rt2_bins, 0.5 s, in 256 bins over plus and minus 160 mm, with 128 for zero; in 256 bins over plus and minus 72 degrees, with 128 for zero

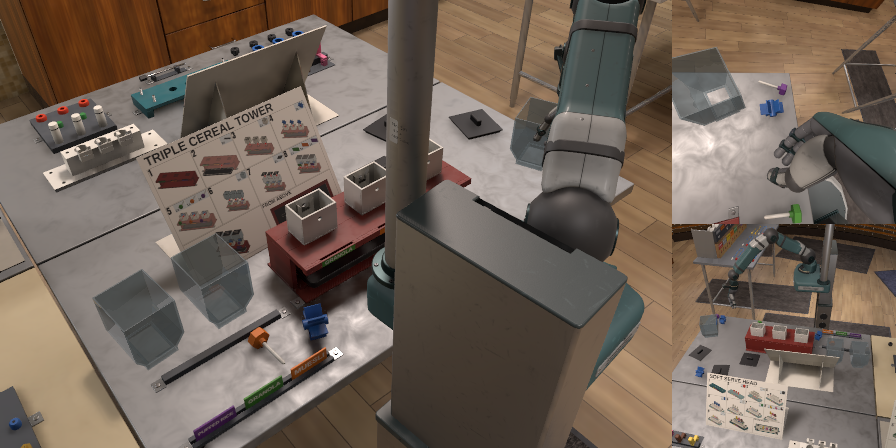R 569 315 989, -28 53 -80, 53 -61 -59, 15, tips 15 32 125, 21 62 126, 4 62 125. Base. Camera -562 -256 1811, 50 56 -66, 73 -69 -4

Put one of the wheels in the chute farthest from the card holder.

0 197 90 105 124 136 73 214 128 128 128 128 128 128 128 128 128 128 128 128
